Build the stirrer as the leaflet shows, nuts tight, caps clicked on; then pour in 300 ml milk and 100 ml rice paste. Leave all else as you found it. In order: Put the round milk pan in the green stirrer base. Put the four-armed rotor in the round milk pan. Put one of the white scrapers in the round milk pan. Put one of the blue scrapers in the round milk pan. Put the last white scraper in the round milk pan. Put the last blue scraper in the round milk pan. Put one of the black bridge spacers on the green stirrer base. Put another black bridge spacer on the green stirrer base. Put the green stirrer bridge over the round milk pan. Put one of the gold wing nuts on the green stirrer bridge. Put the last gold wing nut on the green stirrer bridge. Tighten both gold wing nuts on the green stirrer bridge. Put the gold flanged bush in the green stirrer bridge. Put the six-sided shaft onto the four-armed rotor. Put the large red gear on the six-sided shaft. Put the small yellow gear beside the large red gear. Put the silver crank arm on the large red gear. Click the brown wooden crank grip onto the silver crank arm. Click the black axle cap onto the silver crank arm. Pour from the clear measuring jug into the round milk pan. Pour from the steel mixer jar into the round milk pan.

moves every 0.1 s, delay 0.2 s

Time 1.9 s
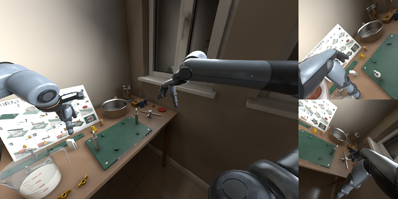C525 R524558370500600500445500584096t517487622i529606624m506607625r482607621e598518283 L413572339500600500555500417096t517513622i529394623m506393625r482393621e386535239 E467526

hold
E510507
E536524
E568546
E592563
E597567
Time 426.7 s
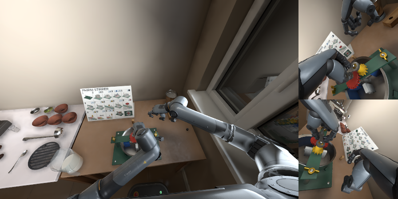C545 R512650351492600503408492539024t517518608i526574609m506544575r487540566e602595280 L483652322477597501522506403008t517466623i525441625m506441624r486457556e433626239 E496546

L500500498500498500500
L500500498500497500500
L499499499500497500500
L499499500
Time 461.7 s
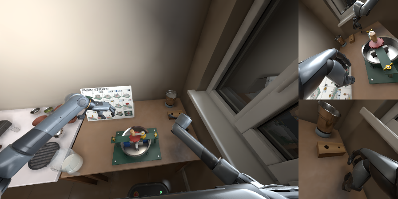C545 R565677355499600501568500574019t517522608i526571609m506544575r487540567e585619254 L430641347500600500413500451033t517478624i526428625m506428625r487460567e384591253 E496546

R519512492500519499500e493503502
R519513493500519499500
R516513494500518500500
R512512495500515500500
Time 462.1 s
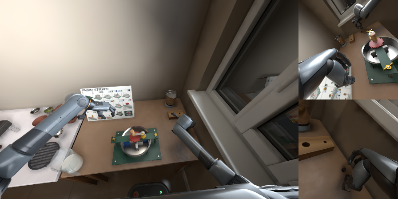C545 R575683351500600500588500547019t517522608i526571609m506544575r487540567e581621254 L430641347500600500413500451033t517478624i526428625m506428625r487460567e384591253 E496546

R507509496500510500500
R503505498499505499500
hold
R500500500500500500500
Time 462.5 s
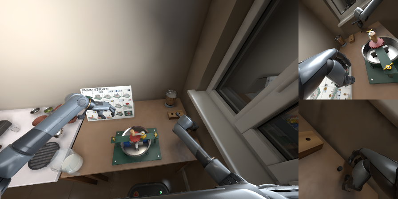C545 R579687349499600501595500530019t517522608i526571609m506544575r487540567e578622255 L430640347500600500413500451033t517478624i526428625m506428625r487460567e384591253 E496546

hold
hold
hold
R501504503
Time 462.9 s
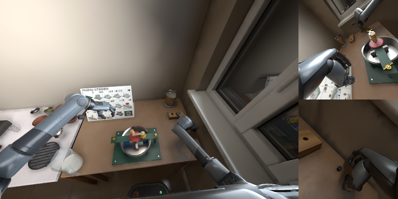C545 R579688349500600500596500529019t517522608i526571609m506544575r487540567e577622255 L430640347500600500413500451033t517478624i526428625m506428625r487460567e384591253 E496546

R503508506
R504514510
R504519512
R503520509
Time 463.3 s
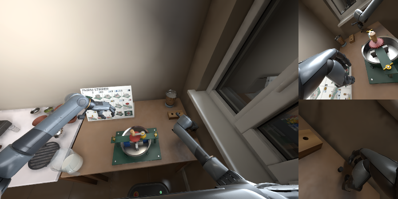C545 R580691351500600500596500529019t517522608i526571609m506544575r487540567e576622258 L430640347500600500413500451033t517478624i526428625m506428625r487460567e384591253 E496546

R502517504
R501512501
R500507500
R499503500
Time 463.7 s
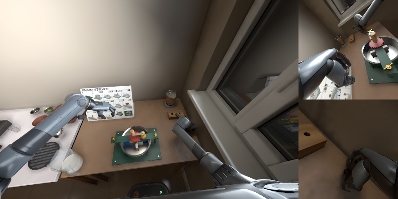C545 R581698354500600500596500529019t517522608i526571609m506544575r487540567e574621262 L430641347500600500413500451033t517478624i526428625m506428625r487460567e384591252 E496546

hold
hold
hold
R501500499
hold
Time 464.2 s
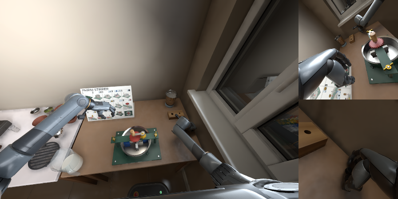C545 R581699354500600500596500529019t517522608i526571609m506544575r487540567e574621262 L430640347500600500413500451033t517478624i526428625m506428625r487460567e384591253 E496546

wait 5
Rt500503500i500497500
Rt500505500i499495500
hold
Ri499495500
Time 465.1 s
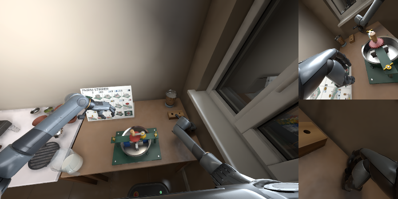C545 R581699354500600500596500529017t517523608i526570609m506544575r487540567e574621262 L430640347500600500413500451033t517478624i526428625m506428625r487460567e384591253 E496546

Ri499495500
Rt500501500i499495500
Rt500502500i499495500
Rt500503500i499495500
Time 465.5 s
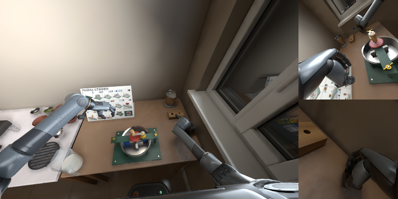C545 R581699354500600500596500529010t517527608i525562609m506544575r487540567e574621262 L430640347500600500413500451033t517478624i526428625m506428625r487460567e384591253 E496546

Rt500504500i499495500
Rt500500499i500499499
Rt501502498i500497498r500500499
Rt501505497i500495496m500500497r500500497
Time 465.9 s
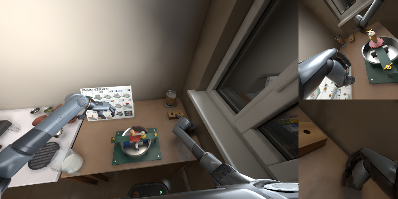C545 R581699354500600500596500529006t517529608i525558610m506544575r487540567e574621262 L430640347500600500413500451033t517478624i526428625m506428625r487460567e384591253 E496546

Rt501508497i499493496
Rm500500497r500500497
Rt501508498i499491496m500500497r500500497
Rm500500497r500500497
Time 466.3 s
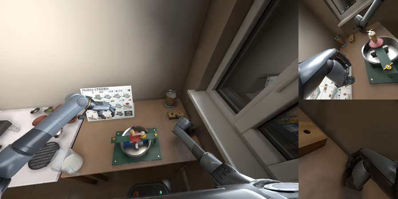C545 R581699354500600500596500529005t516530607i525558609m506544572r487540564e574621262 L430640347500600500413500451033t517478624i526428625m506428625r487460567e384591253 E496546

Rt502509497i499490495m500500497r500500497
Rm500500497r500500497 L500499501
R500497499m500500497 L502497505500502500500
R499493499500499500500m500500497r500501497 L505495511500505500500
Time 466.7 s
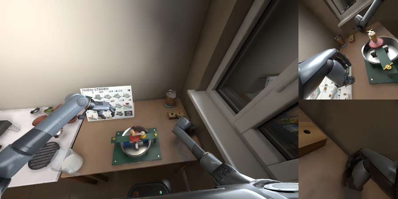C545 R581699354500600500596500529004t516530607i525558609m506544568r487541561e574621262 L430640347500600500413500451033t517478624i526428625m506428625r487460567e384591253 E496546

R493484496500495500500t503509497m500500497 L509493523500509500500
R486476492500490500500e513500482 L513493534500513500500
R477473487500485500500i499490494m500501498r500501499 L515499539501514500500
R470474483500482500500 L515505538501514500500
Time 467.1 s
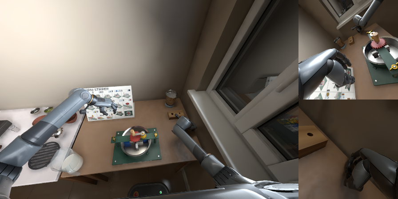C545 R578693352500600500593500536004t516530607i525558610m506544564r487541557e577622258 L434638356500600500407500463033t517478624i526428625m506428625r487460567e389591265 E496546

R465476480500480500500 L511508527501511500500
R463477479500480500500 L506507515501507500500
R461479479499480500500e511497483 L502504506
R461479480500480500500
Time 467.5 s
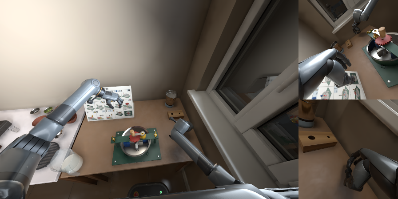C545 R564682343500600500579500561005t516530607i525558609m506545563r486542557e581622246 L439641368501600500402501479033t517478624i526428625m506428625r487460567e399590280 E496546

R461480481500480500500
R460481481500480500500
R461481482499481500500
R461480483499481500500e506497499
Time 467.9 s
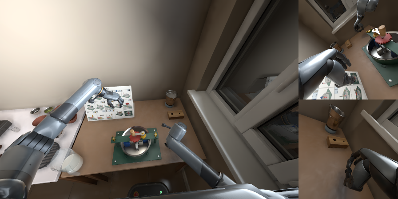C545 R549675336500600500561499579005t516530607i525558609m506545563r486542557e584621242 L439641369501600500402501479033t517478624i526428625m506428625r487460567e400590281 E496546

R459480484500480501500e506497503
R460480485500480501500
R460479486500480500500 L500500500
R459479486500481500500
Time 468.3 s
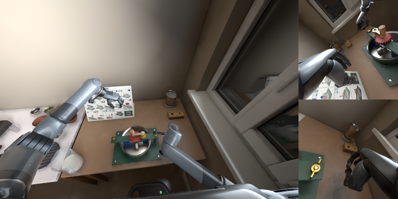C545 R531666329500600500535500594005t516530607i525558609m506545563r486542557e587619241 L439641369501600500402501479033t517478624i526428625m506428625r487460567e399590280 E496546

R459479488499481501500
R459478490499480501500e495501518
R460478493500480500500e493501522
R460478496500481500500e488502524
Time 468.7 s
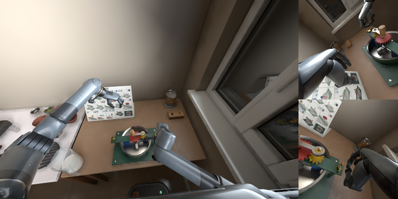C545 R514657323500600500506500600005t516530607i525558609m506545563r486542557e585620245 L439641369501600500402501479033t517478624i526428625m506428625r487460567e399590280 E496546

R460479501500481501500e485502528
R462483506500481501500e485500529
R472494508500484500500e490498523
R484503509500489500500
